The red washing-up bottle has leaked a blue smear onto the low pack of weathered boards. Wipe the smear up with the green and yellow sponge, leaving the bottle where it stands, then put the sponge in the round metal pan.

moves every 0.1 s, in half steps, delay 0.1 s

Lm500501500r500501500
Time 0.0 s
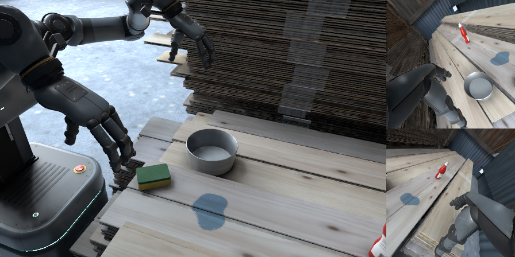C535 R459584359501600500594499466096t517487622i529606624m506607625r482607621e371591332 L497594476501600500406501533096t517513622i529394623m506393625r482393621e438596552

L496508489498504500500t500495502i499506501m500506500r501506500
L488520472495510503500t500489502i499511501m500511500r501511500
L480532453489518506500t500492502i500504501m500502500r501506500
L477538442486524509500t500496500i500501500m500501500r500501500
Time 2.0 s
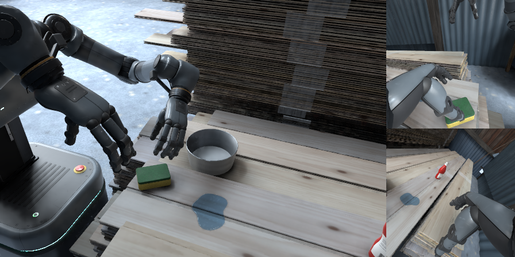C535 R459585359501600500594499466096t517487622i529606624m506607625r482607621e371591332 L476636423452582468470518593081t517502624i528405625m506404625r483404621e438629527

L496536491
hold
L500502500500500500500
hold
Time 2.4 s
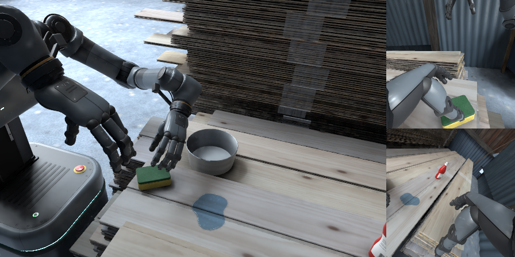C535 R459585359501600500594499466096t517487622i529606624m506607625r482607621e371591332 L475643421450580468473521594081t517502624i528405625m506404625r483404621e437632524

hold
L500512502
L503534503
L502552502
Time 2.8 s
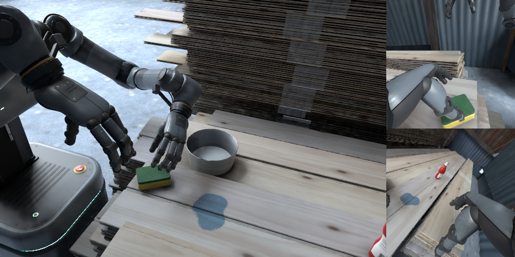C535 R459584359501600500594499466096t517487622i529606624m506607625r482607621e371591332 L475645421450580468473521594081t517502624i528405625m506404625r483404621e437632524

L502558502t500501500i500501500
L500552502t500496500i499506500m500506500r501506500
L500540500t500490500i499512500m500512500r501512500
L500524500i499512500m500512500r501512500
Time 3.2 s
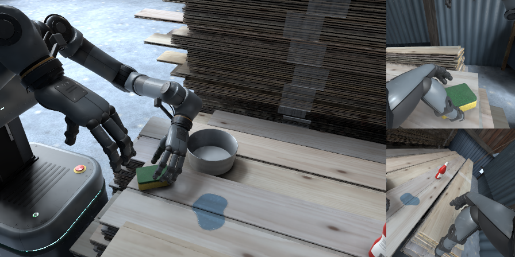C535 R459585359501600500594499466096t517487622i529606624m506607625r482607621e371591332 L476656421449580468473521594076t517500624i528408625m506408625r483407621e434636523

Lt500491499i499510500m500511500r501511500
Lt500491500m500505500r500505500
L500500500t500501500i500501500m500501500r500505500
Lt500497500i500503500m500502500r501507500
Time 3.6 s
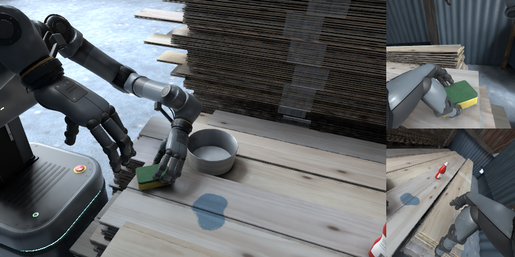C535 R459585359501600500594499466096t517487622i529606624m506607625r482607621e371591332 L476658421450580468473521594055t517490624i527420625m506418625r484419621e433636523

L503486497t500494500i500504500m500504500
L507466494500498500500
L522458481500490500500t500493500i500503500r500504500
L541464464500478500500t499493499i500503499m500504499r500504500
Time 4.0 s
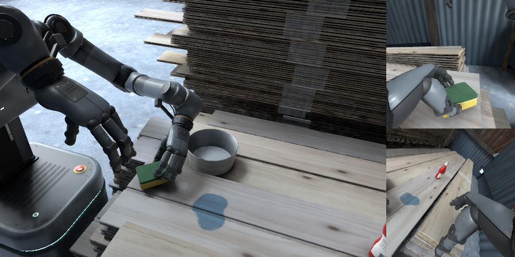C535 R459585359501600500594499466096t517487622i529606624m506607625r482607621e371591332 L477654420450580467471521593051t518489624i526424625m506420625r485424621e434635522

L551476454500470500500i500503499r500505500
L551490454500466500500t499494499i500503499m500504499
L552498456500464500500m500504500r500505499
L548500457500464500500t500497500i500501501
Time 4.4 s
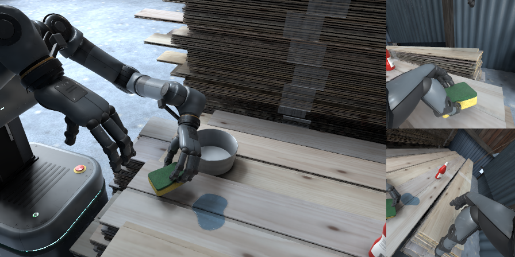C535 R459585359501600500594499466096t517487622i529606624m506607625r482607621e371591332 L489650410459580457451520585045t517487623i526427624m506422624r485426622e438634517

L546500457500464498500r500504499
L544502460500464498500r500504500
L546502457500464500500t499497500
L548500455500464500500m500503500r500504500
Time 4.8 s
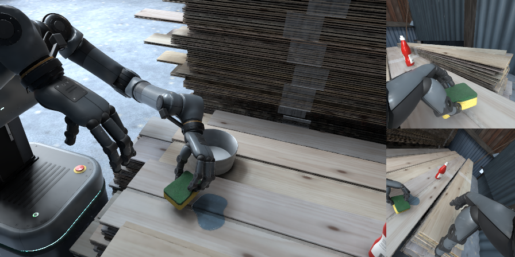C535 R459585359501600500594499466096t517487622i529606624m506607625r482607621e371591332 L501650400473580446428520566045t518488624i526428625m506423625r485428621e438634508

L551502454500464498500t499497500
L556504449500464498500m500502500
L553516450500470500500
L548532455500478498500
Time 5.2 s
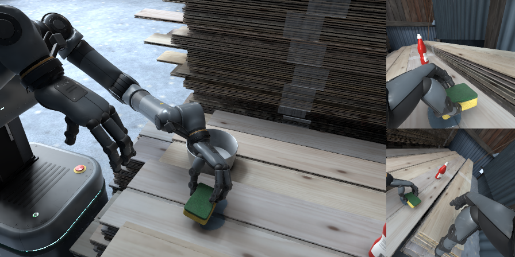C535 R459585359501600500594499466096t517487622i529606624m506607625r482607621e371591332 L513651389487580441414520547046t518489624i526428625m506424625r485429622e439633495

L534540468500486498500
L517540484e501492477
L505528495e503494497
hold
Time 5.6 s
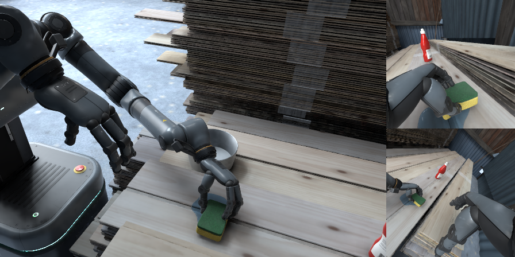C535 R459585359501600500594499466096t517487622i529606624m506607625r482607621e371591332 L518658385491580441411521542046t518489624i526428625m506424625r485430622e439631489

L500506500
hold
hold
L492504510t499496500
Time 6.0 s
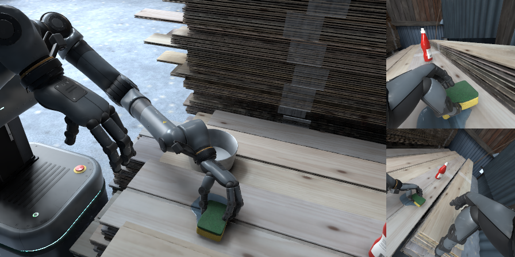C535 R459584359501600500594499466096t517487622i529606624m506607625r482607621e371591332 L518659385491580440411521541046t518489624i526428625m506424625r485430622e439631489

L484504520
L483502524r500502499
L485500524
L501486524r500501499
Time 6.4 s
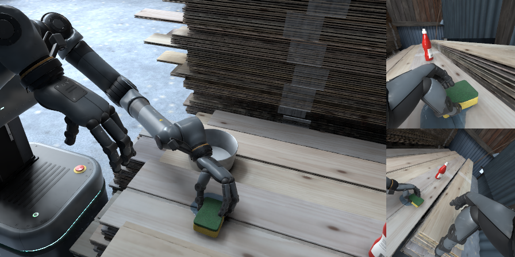C535 R459585359501600500594499466096t517487622i529606624m506607625r482607621e371591332 L515658388492580440411521541046t518489624i526427625m506424625r485429621e438634493

L522472526
L551476538r500501500
L565494547r500501500
L549518538
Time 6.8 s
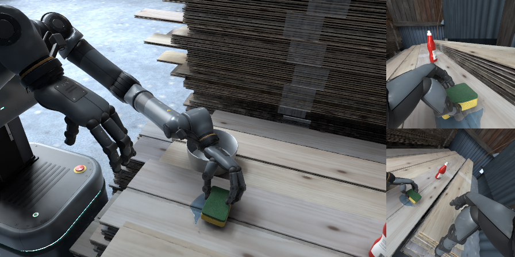C535 R459584359501600500594499466096t517487622i529606624m506607625r482607621e371591332 L523655396491580441411521541047t517489624i526428625m506424625r485428621e440632497

L523530520r500501500
L503520505
L492506502
L482504502
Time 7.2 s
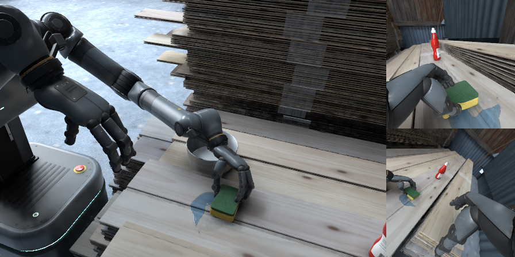C535 R459584359501600500594499466096t517487622i529606624m506607625r482607621e371591332 L527658399491580440412521542047t517489624i526428625m506424625r485427622e442629497

L474504502
L469504500
L470502502
L472486510
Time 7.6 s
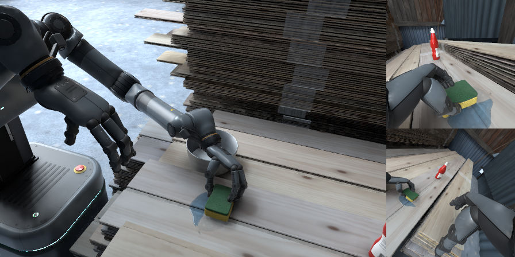C535 R459585359501600500594499466096t517487622i529606624m506607625r482607621e371591332 L522658400492580440412522541046t517489624i526427625m506424625r485427622e439633500

L469472519
L458476534
L448496544
L462518533
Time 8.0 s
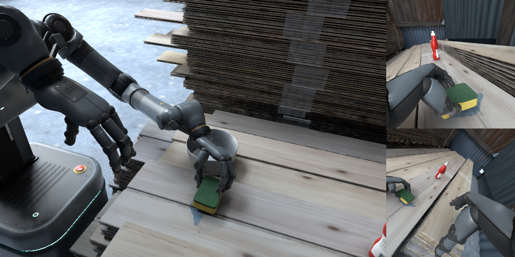C535 R459585359501600500594499466096t517487622i529606624m506607625r482607621e371591332 L513655406492580441411521541046t517489624i526428625m506424625r485427622e436637507

L481530514
L497522503
L506508499
L513504493
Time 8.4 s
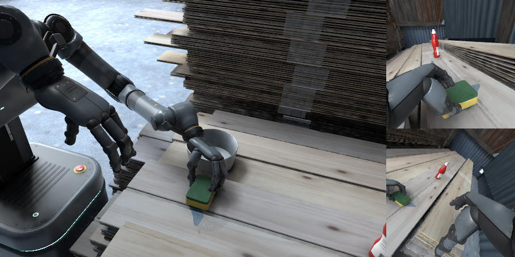C535 R459584359501600500594499466096t517487622i529606624m506607625r482607621e371591332 L510658409491580440411521541046t517489624i526428625m506424625r485427622e431641512

L520504489
L524502489
L520500488
L502484483
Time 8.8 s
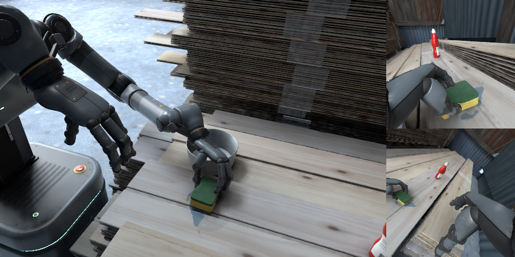C535 R459584359501600500594499466096t517487622i529606624m506607625r482607621e371591332 L514659407491580441411521542046t517489624i526428625m506424625r485427622e434639509

L482470475
L466474466
L456488458
L453500455
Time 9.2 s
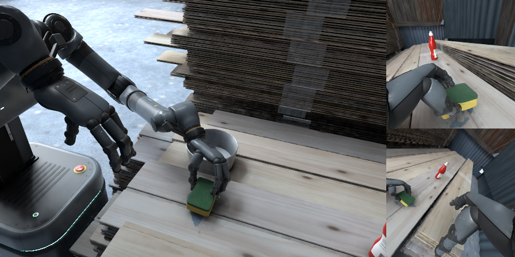C535 R459585359501600500594499466096t517487622i529606624m506607625r482607621e371591332 L508654399491580441411521541046t517489624i526428625m506424625r485427622e433640505

L458506458e488512482
L469518472
L482528483
L498522492
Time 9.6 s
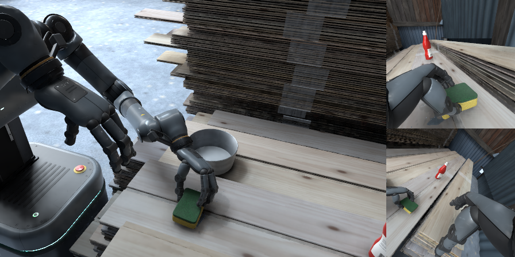C535 R459585359501600500594499466096t517487622i529606624m506607625r482607621e371591332 L502657393491580441411521541046t517489624i526428625m506424625r485427622e431642502

L507508496
L514504497
L522502497
L530502506
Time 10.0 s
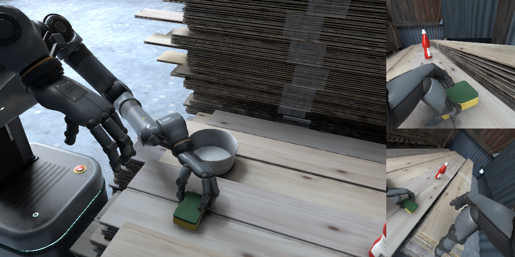C535 R459584359501600500594499466096t517487622i529606624m506607625r482607621e371591332 L504659392491580441411521542046t517489624i526428625m506424625r485427622e432641500

L532502516
L529502531
L523502542
L518502545
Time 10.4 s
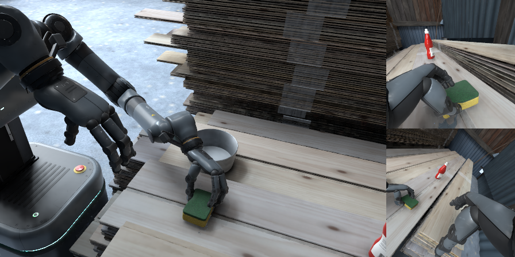C535 R459585359501600500594499466096t517487622i529606624m506607625r482607621e371591332 L510659396491580441412521542047t517489624i526428625m506424625r485427622e434639502

L518502543
L515502542
L512502534
L509502521
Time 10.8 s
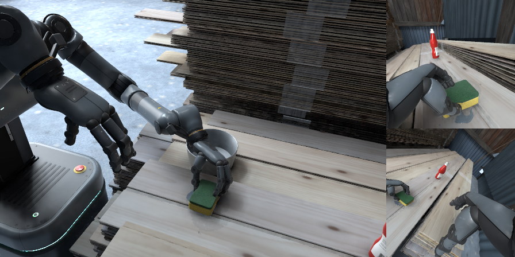C535 R459584359501600500594499466096t517487622i529606624m506607625r482607621e371591332 L514659406491580440411521541047t517489624i526428625m506424625r485427622e434638510

hold
hold
hold
hold
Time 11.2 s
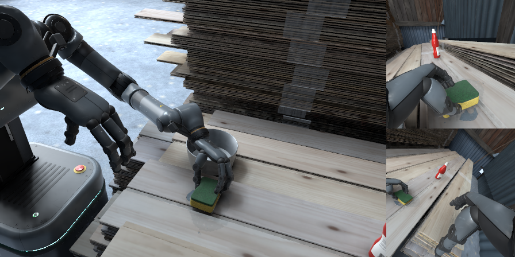C535 R459584359501600500594499466096t517487622i529606624m506607625r482607621e371591332 L514659407491580441412521541047t517489624i526428625m506424625r485427622e434638510

hold
L489484504
L475470507
L457476509
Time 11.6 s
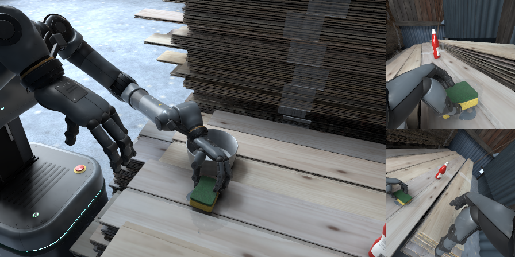C535 R459585359501600500594499466096t517487622i529606624m506607625r482607621e371591332 L511656408491580441411521541047t517489624i526428625m506424625r485427622e433639512

L445494510
L457516507
L480528502
L494522499
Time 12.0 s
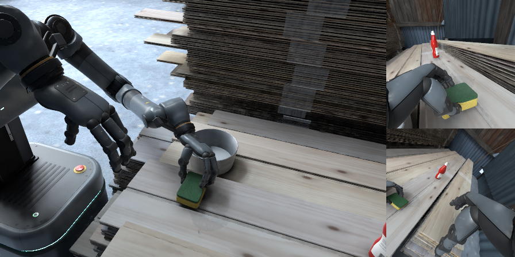C535 R459584359501600500594499466096t517487622i529606624m506607625r482607621e371591332 L503657410491580441411521541047t517489624i526428625m506424625r485427622e428643515

L501508496
L507504492
L510504490
L510502488
